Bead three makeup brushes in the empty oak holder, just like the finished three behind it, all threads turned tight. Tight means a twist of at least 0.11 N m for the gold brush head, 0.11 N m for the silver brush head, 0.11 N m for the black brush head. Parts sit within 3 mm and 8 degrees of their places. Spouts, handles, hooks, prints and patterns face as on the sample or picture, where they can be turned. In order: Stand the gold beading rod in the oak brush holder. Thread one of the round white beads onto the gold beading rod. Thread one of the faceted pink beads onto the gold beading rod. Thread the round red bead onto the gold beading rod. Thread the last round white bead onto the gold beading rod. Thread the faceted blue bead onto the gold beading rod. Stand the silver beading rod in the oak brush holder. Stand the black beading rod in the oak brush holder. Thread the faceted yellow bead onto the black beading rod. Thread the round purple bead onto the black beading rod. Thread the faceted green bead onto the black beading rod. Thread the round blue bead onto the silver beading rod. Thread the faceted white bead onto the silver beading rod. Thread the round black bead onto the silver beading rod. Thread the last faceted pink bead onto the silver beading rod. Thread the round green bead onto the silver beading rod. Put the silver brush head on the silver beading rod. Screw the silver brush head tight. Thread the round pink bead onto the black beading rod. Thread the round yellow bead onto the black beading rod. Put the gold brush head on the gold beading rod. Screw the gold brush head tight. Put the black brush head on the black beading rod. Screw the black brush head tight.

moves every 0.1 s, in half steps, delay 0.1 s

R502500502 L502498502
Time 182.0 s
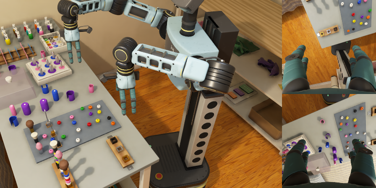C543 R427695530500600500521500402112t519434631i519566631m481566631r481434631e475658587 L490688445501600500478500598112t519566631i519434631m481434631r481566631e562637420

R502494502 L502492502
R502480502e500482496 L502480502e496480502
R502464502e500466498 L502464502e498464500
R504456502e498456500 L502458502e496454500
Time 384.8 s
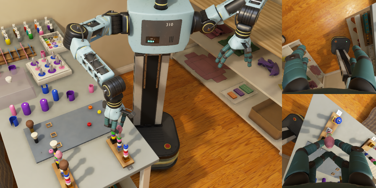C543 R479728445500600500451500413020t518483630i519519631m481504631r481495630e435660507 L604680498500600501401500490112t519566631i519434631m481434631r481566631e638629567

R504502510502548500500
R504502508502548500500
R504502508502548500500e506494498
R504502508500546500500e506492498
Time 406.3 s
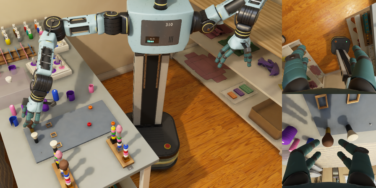C543 R377747468457589484537501407045t519470631i519531631m481530631r481470631e402676551 L604680498500600501401500490112t519566631i519434631m481434631r481566631e638629567

R498498502498502502500
hold
hold
hold
hold
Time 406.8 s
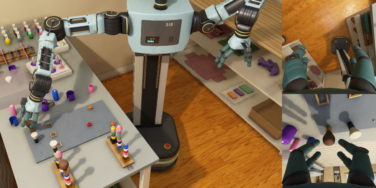C543 R376747468456588483536500407045t519470631i519531631m481530631r481470631e402676551 L604680498500600501401500490112t519566631i519434631m481434631r481566631e638629567

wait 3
R496510500t500501500i500499500r500501500
R490522498t500506500i500493500m500494500r500506500
R490522498t500501500i500497499m500498500r500503500
Rt500505499i500491498m500492499r500508498
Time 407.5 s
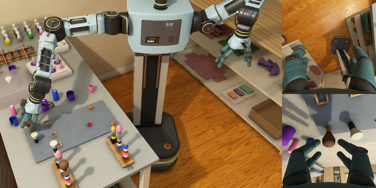C543 R375749468456588483535500407039t519473631i519528632m481528631r481472631e402676550 L604680498500600501401500490112t519566631i519434631m481434631r481566631e638629567

R500502500t500505500i500494500m500495500r500505500
Rt500504500
Rt500499501i500501501m500496501r500503501
Rt500502500i500496499m500497500r500503500
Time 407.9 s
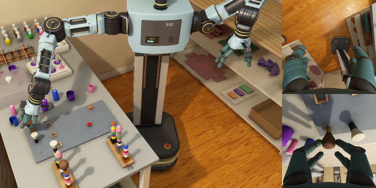C543 R375750467456588483536500407032t519475631i519524631m481523631r481477631e403676549 L604680498500600501401500490112t519566631i519434631m481434631r481566631e638629567

Rt500506499i500490497m500493498r500507498
R500496502t500508498i500488496m500491497r500509497
R504476502
R512454498500502500500t500509498i500487497m500493498r500507498
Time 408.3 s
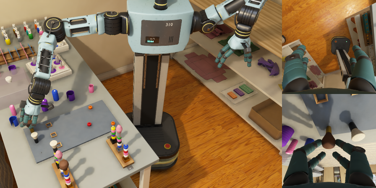C543 R375750467456588483536500407030t519476631i519522631m481515629r481485629e403676549 L604680498500600501401500490112t519566631i519434631m481434631r481566631e638629567

R544446487
R583450474500504500500
R609458465500506500500
R621462461
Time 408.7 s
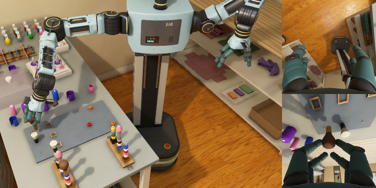C543 R384741464456588484534500406029t519477631i519522631m481510628r481490628e403675549 L604680499500600501401500490112t519566631i519434631m481434631r481566631e638629567

R623464461500506500500
R623466463
R621466463500506500500e534480427 Le500500500
R623466461
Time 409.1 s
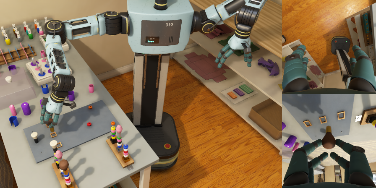C543 R406735457455588485531500405029t519477631i519522631m481510628r481490628e406674539 L604680498500600501401500490112t519566631i519434631m481434631r481566631e638629567

R621464461500504500500
R623466461500504500500
R623466461500506500500
R623466461500506498500
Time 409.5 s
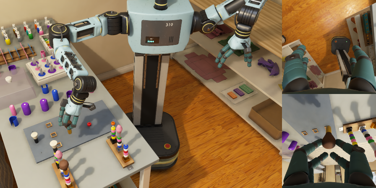C543 R428729450454588487528500404029t519477631i519522631m481510628r481490628e414670525 L604680498500600501401500490112t519566631i519434631m481434631r481566631e638629567

R621466463500504498500e578482424
R621466463500504500500e584482430
R621464463500504500500e592484434
R621464463500504500500e600484441
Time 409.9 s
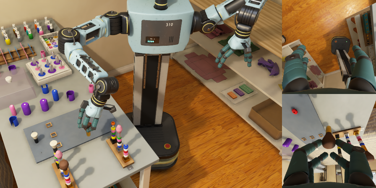C543 R449723442454588489525501403029t519477631i519522631m481510628r481490628e427667511 L604680498500600501401500490112t519566631i519434631m481434631r481566631e638629567

R621466463498504498500
R621466461498504500500
R619466463498504500500
R615470465498504500500
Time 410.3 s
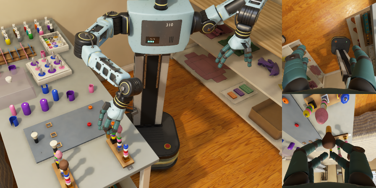C543 R471717435454588491522501402029t519477631i519522631m481510628r481490628e446665501 L604680498500600501401500490112t519566631i519434631m481434631r481566631e638629567

R589490474498504500500
R558512484
R526518493
R508512496i500486496
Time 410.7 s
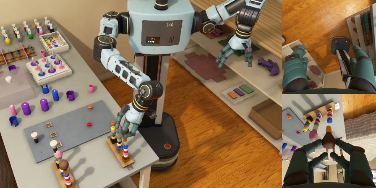C543 R487716430453588492519501402029t519477631i519522631m481510628r481490628e465666497 L605680498500600501401500490112t519566631i519434631m481434631r481566631e638629567

hold
hold
hold
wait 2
R496500504
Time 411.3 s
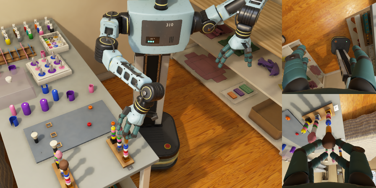C543 R488717430453588491520500402029t519477631i519522631m481510628r481490628e467667497 L605680498500600501401500490112t519566631i519434631m481434631r481566631e638629567

R494500504
hold
R496500504500502500500
hold
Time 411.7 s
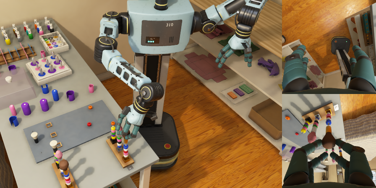C543 R487717430453588491520500402029t519477631i519522631m481510628r481490628e467667497 L605680498500600501401500490112t519566631i519434631m481434631r481566631e638629567

hold
hold
R500508504
R500518504498500502500
R500524504
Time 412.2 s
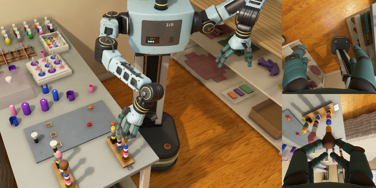C543 R487718430453588491519500402029t519477631i519522631m481510628r481490628e467667497 L605680498500600501401500490112t519566631i519434631m481434631r481566631e638629567

R498522502t500506499i500489497
R498516502t500502499i500496499
Rt500499500i500501500m500501500r500499500
Rt500497500i500503500m500503500r500497500
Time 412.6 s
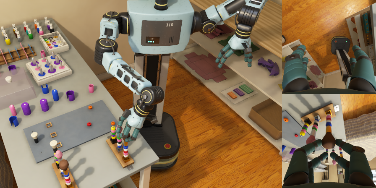C543 R487722430452587491519500402030t519476631i519522631m481510628r481490628e467669496 L605680498500600501401500490112t519566631i519434631m481434631r481566631e638629567

Rt500495500i500505500m500506501r500494501
Rt500491499i500509499m500515502r500485502
Rt500496500i500506500m500515503r500484503
Ri500503500m500513502r500487502
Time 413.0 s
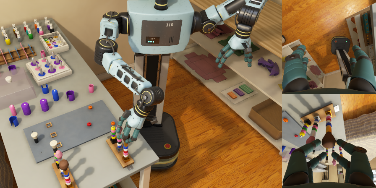C543 R487722430452587491519500402041t519471631i519528631m481516629r481484629e467669496 L605680498500600501401500490112t519566631i519434631m481434631r481566631e638629567

R498500504500500498500
R500500504502500486500m500504501r500496501
R502502504507500474500
R502502504509500464500m500502500e470498503
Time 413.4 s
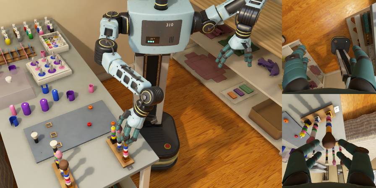C543 R487722430453588491519500402045t519469631i519531631m481528631r481472631e466669496 L605680498500600501401500490112t519566631i519434631m481434631r481566631e638629567

R502504504509500460500m500501500r500499500
R502502502507500460500
R504502502507500460500
R504504504507500460500
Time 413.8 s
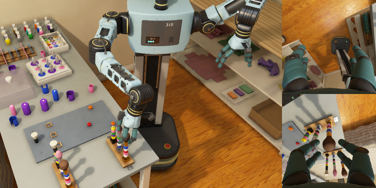C543 R489723430476597496519500402045t519469631i519531631m481530631r481470631e460669497 L605680498500600501401500490112t519566631i519434631m481434631r481566631e638629567

R504504504507500462500
R502502504505500472500
R500500502
hold
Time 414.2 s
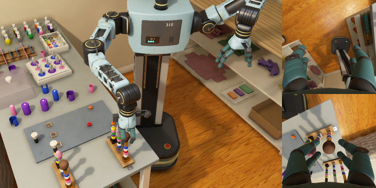C543 R490724431498600500519500402045t519469631i519531631m481530631r481470631e454672498 L604680498500600501401500490112t519566631i519434631m481434631r481566631e638629567

hold
hold
hold
R498500504500454500500t500505500i500495500m500495500r500505500
R498500504500406500500
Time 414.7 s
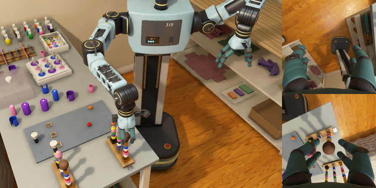C543 R490724431500600500519500402045t519469631i519531631m481530631r481470631e454672498 L605680498500600501401500490112t519566631i519434631m481434631r481566631e638629567

R498500502500374500500t500505500i500495500m500495500r500505500e506498498
R500500502500368500500t500505500i500494500m500495500r500505500
R500498502500368500500t500502499i500497499m500497499r500503499
R500498504500368500500t500505499i500492498m500492498r500508498
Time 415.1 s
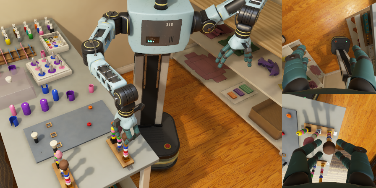C543 R490724431500600500575500434034t519476631i519525631m481525631r481475631e454672498 L604680498500600501401500490112t519566631i519434631m481434631r481566631e638629567

R498498504500366500500t500502500i500497500m500498500r500503500e502498500 Le498502496
R498500504500366500500t500504499i500493499m500494499r500506499
R498500502498366500500t500499501i500501501m500501501r500499501
R500498502498366500500m500502501r500498501
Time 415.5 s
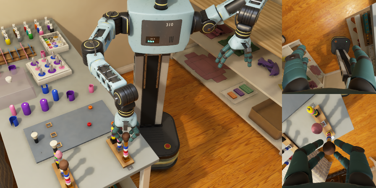C543 R490724431500600500599500510024t519479631i519519630m481520630r481480630e453672498 L604680498500600501401500490112t519566631i519434631m481434631r481566631e638629567

R500498502500366500500t500499501e506498500
R500498502500366500500
R498498502500368500500
R498500504500368500500t500507500i500494500m500494500r500506500
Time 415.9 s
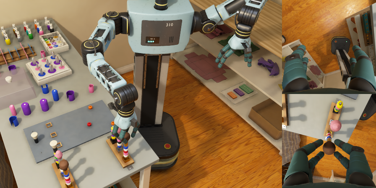C543 R490724430500600500559500581026t519478631i519521631m481521631r481479631e453672498 L604680498500600501401500490112t519566631i519434631m481434631r481566631e638629567

R498500504500366500500t500503499i500498499m500498499r500503499e504498500
R498500502498374500500t500505498i500492498m500492498r500508498
R500498502498412500500t500505500i500495500m500495500r500505500
Rt500503501m500497501
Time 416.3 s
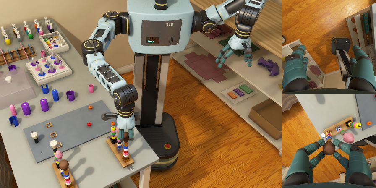C543 R490724431500600500482500598018t519483630i519517630m481517630r481483630e453672498 L604680498500600501401500490112t519566631i519434631m481434631r481566631e638629567

Rt500500501i500502501m500500501r500498501
R498500502500506500500t500501499i500496499m500497499r500504499
R498502502500546500500t500504497i500491496m500492496r500509496
R498502502500590500500t500507497i500487495m500488495r500512495
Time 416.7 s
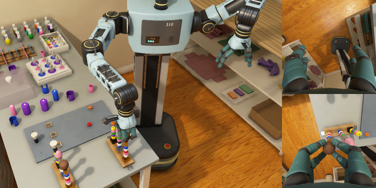C543 R490724431500600500464500593013t519485631i519515631m481515631r481485631e453672498 L605680498500600501401500490112t519566631i519434631m481434631r481566631e638629567

R500500504500620500500i500490496m500490496
R500500504500632500500m500492497e504498500
R500500504500634500500
R498498502500634500500
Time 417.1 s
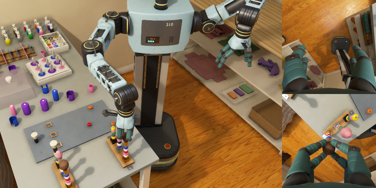C543 R490724431500600500527500596007t519488630i519511630m481511629r481488630e453673498 L605680498500600501401500490112t519566631i519434631m481434631r481566631e638629567

R498498502500634500500
R498500502500634500500e504498498 Le496500496
R498500504500634500500
R498498504500634500500
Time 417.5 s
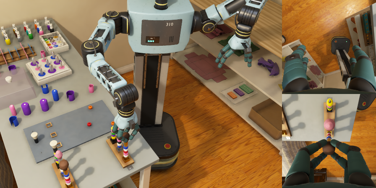C543 R490724430500600500590500544007t519488630i519511630m481511629r481488630e453672498 L605680498500600501401500490112t519566631i519434631m481434631r481566631e638629567

R500498502500634500500
R500500502500634500500e506498498 Le496498496
R500500502498634500500
R498498502498634500500
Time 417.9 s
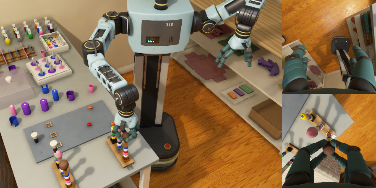C543 R490724431499600500593501464007t519488630i519511630m481511629r481488630e454672498 L605680498500600501401500490112t519566631i519434631m481434631r481566631e638629567

R498498502498634500500
R498498502500634498500e506498498
R498498504500634498500
R498498504500634500500
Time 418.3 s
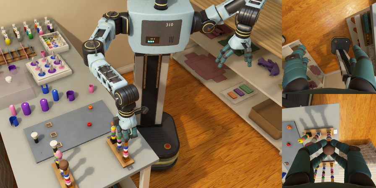C543 R490724430499600500536500407007t519488630i519511630m481511629r481488630e454672498 L605680498500600501401500490112t519566631i519434631m481434631r481566631e638629567

R498498504500634500500
R498498502500634500500
R498498502498634500500e502496500
R500500504498634500500
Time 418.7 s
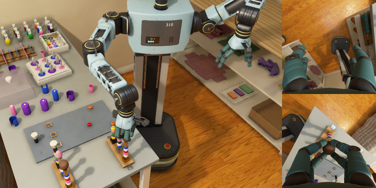C543 R490724431500600501455501411007t519488630i519511630m481511629r481488630e454673498 L605680498500600501401500490112t519566631i519434631m481434631r481566631e638629567

R500498504500636500500
R500498504500636500500
R498498502500634500500
R498498502500634500500e502496502
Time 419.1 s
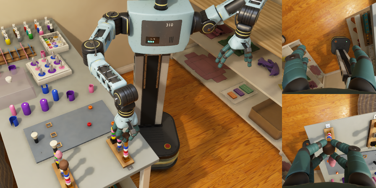C543 R490724431500600501403500474007t519488630i519511630m481511629r481488630e454672498 L604680498500600501401500490112t519566631i519434631m481434631r481566631e638629567

R498498502500634500500
R498498504500626500500t500503499i500493497m500495498r500507497
R500500504500588500500t500501499i500498499m500498499r500502499
R500500504500544500500t500499500i500501500m500501500r500499500
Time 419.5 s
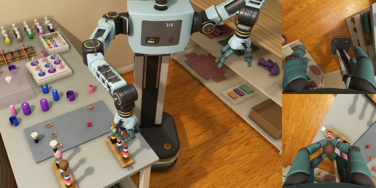C543 R490724431501600500415500553007t519488630i519511630m481511629r481488630e453672498 L605680498500600501401500490112t519566631i519434631m481434631r481566631e638629567

Rt500497500i500503500m500503500r500497500
Rt500495500i500505500m500505500r500495500
Rt500492501i500508501m500508501r500492501
Ri500509501m500508501r500492501
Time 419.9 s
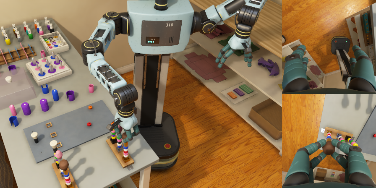C543 R490724431501600500427500568013t519485630i519514630m481514629r481485630e453672498 L605680498500600501401500490112t519566631i519434631m481434631r481566631e638629567

R498498502i500505501m500505501r500496501
hold
hold
hold
R500498502500454500500
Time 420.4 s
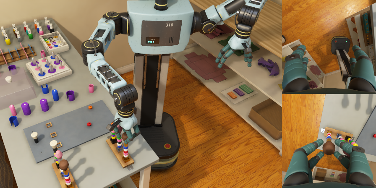C543 R490724431501600500427500568027t519479630i519522631m481521631r481479631e453672498 L605680498500600501401500490112t519566631i519434631m481434631r481566631e638629567

R500500502500408500500
R498500504500376500500e504496500
R498498504500368500500
R498498504500366500500
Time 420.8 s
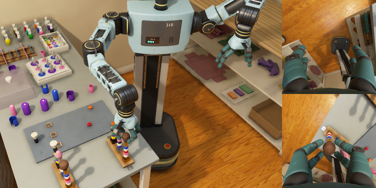C543 R490725431500600501405500530027t519479630i519522631m481521631r481479631e454672498 L605680498500600501401500490112t519566631i519434631m481434631r481566631e638629567

R498500502500366500500
R498500502500366500500
R498498502500366500500e504498500
R500498502500366498500
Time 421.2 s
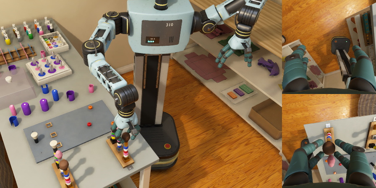C543 R490724431500600501413500450027t519479630i519522631m481521631r481479631e454673498 L605680498500600501401500490112t519566631i519434631m481434631r481566631e638629567

R500498504500366498500
R498500504500366500500
R498498502500366500500e502498500 Le496500496
R498500502500366500500
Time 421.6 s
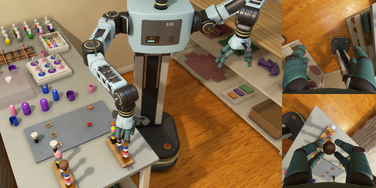C543 R490724431500600500479500402027t519479630i519522631m481521631r481479631e454672498 L605680498500600501401500490112t519566631i519434631m481434631r481566631e638628567

R500498502500366500500
R500498502500366500500
R500498504500366500500e504498498
R498500504500366500500 Le502504494
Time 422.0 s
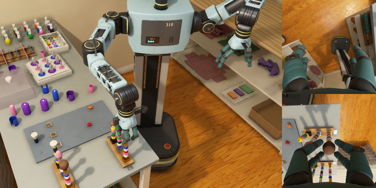C543 R490724430499600500558500419027t519479630i519522631m481521631r481479631e454672498 L605680498500600501401500490112t519566631i519434631m481434631r481566631e638628567

R498500504500366500500
R498498502500366500500
R500498502500366500500e506498498
R500498502500366500500
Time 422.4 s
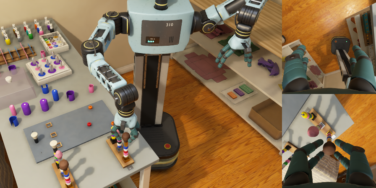C543 R490724431500600500599500489027t519479630i519522631m481521631r481479631e453673498 L604680498500600501401500490112t519566631i519434631m481434631r481566631e638629567

R500500504500366500500
R500498504500366500500
R498500502500366500500e506498500
R498500502500366500500
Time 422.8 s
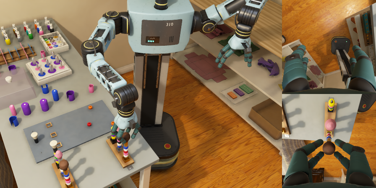C543 R490724431500600500582500558027t519479630i519522631m481521631r481479631e453673498 L605680498500600501401500490112t519566631i519434631m481434631r481566631e639629567

R498498502500366500500t499505501i500494500m500495501r500506500
R500498504500366500500t499511501i500488500m500489501r500511500
R500498504498374500500t500504500i500496500m500496500r500503500
R498498502498414500500t500504498i500492497m500492497r500508497
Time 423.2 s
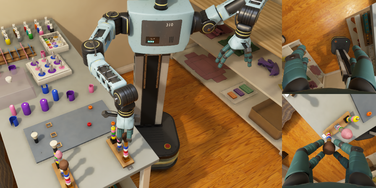C543 R490724431500600500501500600017t518484631i519517631m481517631r481483631e454672498 L605680498500600501401500490112t519566631i519434631m481434631r481566631e638629567

R498500502500458500500t500506497i500489495m500489495r500513495
Rt500508497i500487495m500488495r500514495e504492500
R500500504500506500500m500491497r500511496
R498500502500546500500
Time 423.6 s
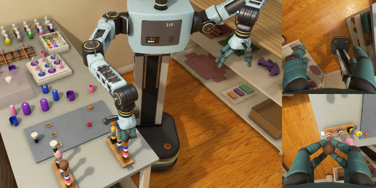C543 R490724431500600500464500593008t519488630i519512630m481511630r481489630e454673498 L604680498500600501401500490112t519566631i519434631m481434631r481566631e638629567

R498500502500590500500
R498500502500620500500e502500502
R498500502500632500500
R498500502500634500500
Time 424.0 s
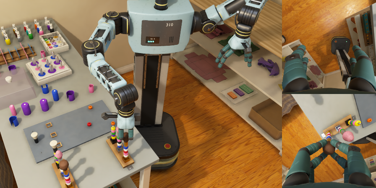C543 R490724431500600500507500600007t519488630i519511630m481511630r481489630e453673498 L605680498500600501401500490112t519566631i519434631m481434631r481566631e638629567

R500500502500634500500e504498500 Le498500494
R500500502500634500500
R498500502500634500500
R498500504500634500500
